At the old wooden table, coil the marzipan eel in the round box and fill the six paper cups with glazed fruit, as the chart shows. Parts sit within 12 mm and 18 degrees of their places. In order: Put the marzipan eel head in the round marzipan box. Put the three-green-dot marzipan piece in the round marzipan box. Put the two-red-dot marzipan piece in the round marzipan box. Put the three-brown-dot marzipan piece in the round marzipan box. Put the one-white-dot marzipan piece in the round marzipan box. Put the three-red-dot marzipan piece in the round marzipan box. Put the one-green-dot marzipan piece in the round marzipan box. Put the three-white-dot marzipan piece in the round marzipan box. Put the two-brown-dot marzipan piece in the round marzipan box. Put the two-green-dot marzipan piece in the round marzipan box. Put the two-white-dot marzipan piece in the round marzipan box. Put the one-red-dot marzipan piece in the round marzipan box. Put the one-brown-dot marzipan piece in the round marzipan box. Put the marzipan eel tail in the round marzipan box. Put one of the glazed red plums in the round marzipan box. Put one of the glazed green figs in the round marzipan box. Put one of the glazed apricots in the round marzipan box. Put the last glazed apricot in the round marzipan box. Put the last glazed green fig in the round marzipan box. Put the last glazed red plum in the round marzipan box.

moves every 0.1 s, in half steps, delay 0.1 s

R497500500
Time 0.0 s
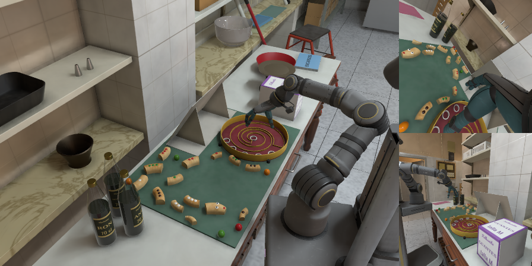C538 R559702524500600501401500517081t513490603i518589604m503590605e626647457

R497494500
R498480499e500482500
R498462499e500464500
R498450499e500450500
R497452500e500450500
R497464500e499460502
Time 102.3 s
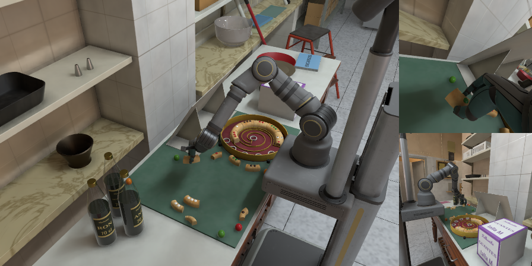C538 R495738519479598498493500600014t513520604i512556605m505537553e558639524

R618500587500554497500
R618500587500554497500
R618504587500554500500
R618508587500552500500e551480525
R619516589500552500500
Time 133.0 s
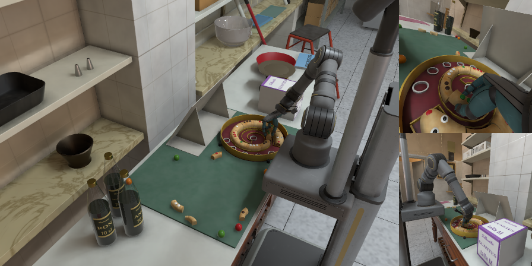C538 R581751570498592461400500505009t513525604i513555605m506538553e620644548

R499522496500510500500
R499512496500510500500
R499506496
hold
hold
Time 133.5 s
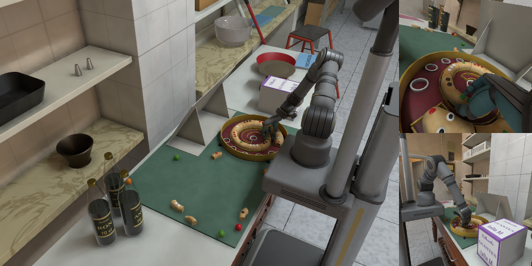C538 R581754569496592461401500511009t513525604i513555605m506538553e622645548

hold
Rt501505499i501493498
Rt501500500i500499500
Rt500499500i500501500
Rt500499500i500502500
Rt500499500i500502500
Rt500498500i500502500
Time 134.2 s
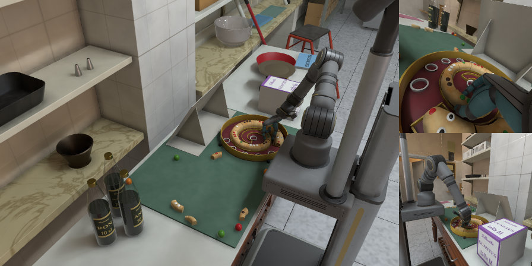C538 R581754569496592461401500511013t513522604i513558605m506538553e622645548

hold
Rm500499503
R498498501t500498500m500499506
R498496501m500499507
R498486501m500500505
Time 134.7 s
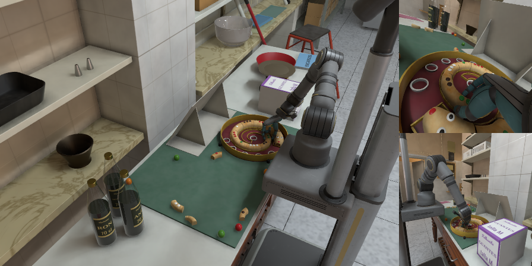C538 R581754569496592461401500511015t513520604i513559605m506537557e622645548

R500472500m500500504
R492458496t500498500i500501500
R479448488503498500500
R449444475504492499500i500501500
R415444455506486501500
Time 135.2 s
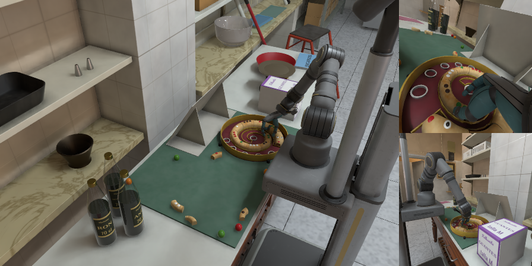C538 R579746568496592462401500510018t513518604i513560605m506536562e620638544

R383454435508480501500
R362466420510476503500
R355478410512474503500
R357490406512474503500
R362496403511474505500
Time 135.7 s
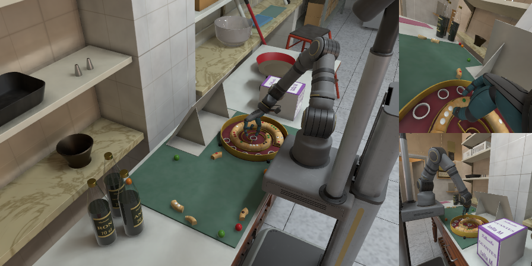C538 R551738552501595469400499493018t513518604i513561605m506536562e608630540

R367500399511474505500
R370498397512474506500
R376498395512474506500
R381498391510474507500
R387500389511474509500
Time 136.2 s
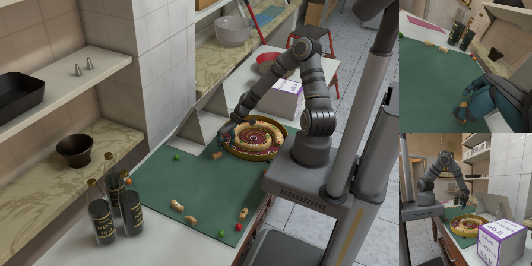C538 R522738529504598478404498472018t513518604i513561605m506536562e591632541

R392500386511474509500
R398500384511474509500
R403502380510474510500
R409506378510474510500
R414514375510474510500
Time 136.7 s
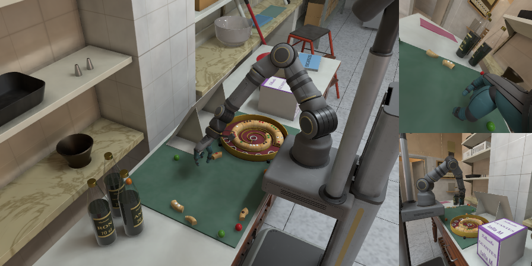C538 R498738502502599487412495453018t513518604i513561605m506536562e570637534

R418520374510474510500
R425526374507474510500
R434530380507476510500
R448528399506480508500
R464522427505486506500
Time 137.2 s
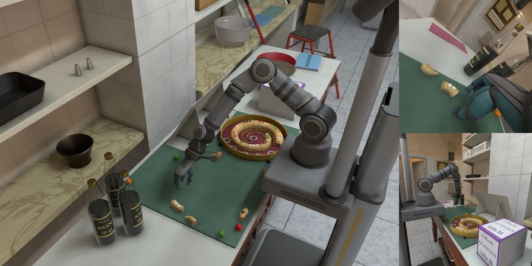C538 R481743474497600493424493436018t513518604i513561605m506536562e551645518

R479512458502492506500
R491506484501496504500
hold
hold
hold
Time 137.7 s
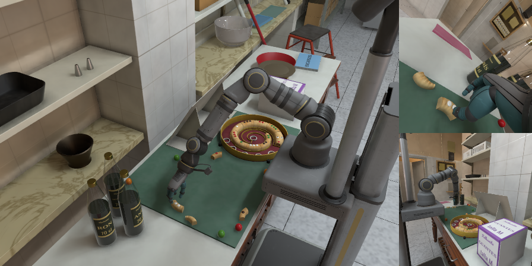C538 R477746467494600495428492431018t513518604i513561605m506536562e548648515

hold
hold
hold
R502498503
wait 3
R501508502
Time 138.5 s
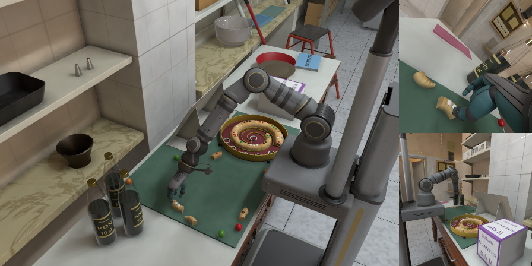C538 R477746467494600495428492432018t513518604i513561605m506536562e548648515

R501518504
R499530506500498500500
R499536506
R500536503
R501530502t500502500i500497500
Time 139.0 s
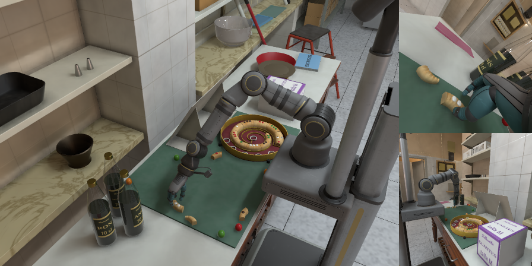C538 R477752467494600495428492431018t513518604i513561605m506536562e546653517

R501522502t500504500i500495500
R501514502t500504500i500495500
R500508500t500504500i500495500
Rt500503500i500494500
Rt500499500i500499499
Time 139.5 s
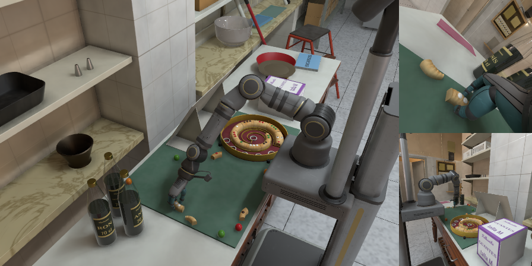C538 R477756467494600495428492431011t513522604i513555606m506536562e545656518

Rt500504499i500495498
Rt500510498i501490497m500500498
Rt501514496i502487496m500500497
R501498502
Ri502488496m500500497
R501494502t501512497
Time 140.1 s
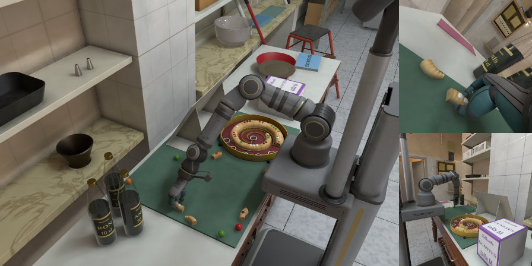C538 R477756467494600495428492431009t513524604i513553605m506537559e545656518

R501488502m500500497
R501476502
R501462504
R504446512499508498500m500500498
R510438527499518498500
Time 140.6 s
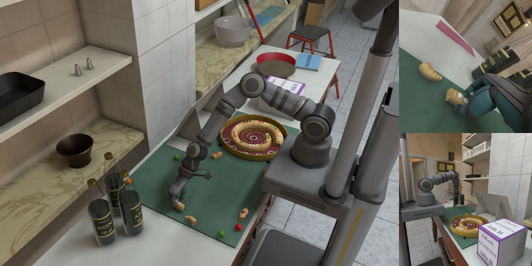C538 R477751468494600495428492431009t513524604i513553605m506537556e547651517

R522436558500536500500
R537442587500554500500m500501498
R551456614500570500500e576446561
R559470625500580500500e578462567
R567484632502586499500e576474563
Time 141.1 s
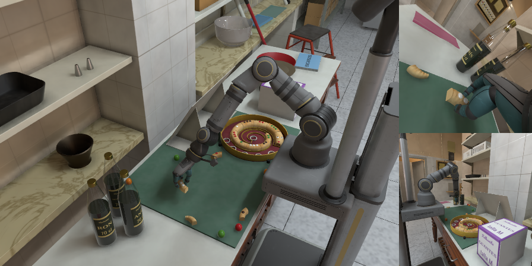C538 R484739484492600497408492462009t513524604i513553605m506538553e562638527

R572494628502588499500
R576498628500588497500
R579500625500588500500e554480520
R583500623500588500500e549480513
R587500619502588499500e543482508
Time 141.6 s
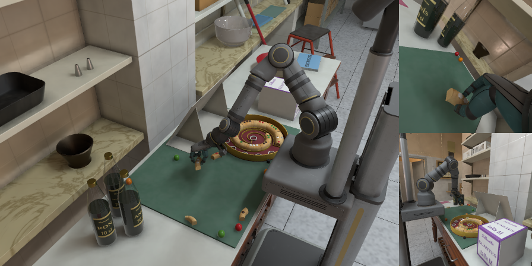C538 R501737514493600502405492530009t513524604i513553605m506538553e576633535

R591500617502588499500e537480503
R595500616502588499500e534482500
R598500614502588499500e533486501
R601500612502588499500e533488501
R606500608502590499500e532490504
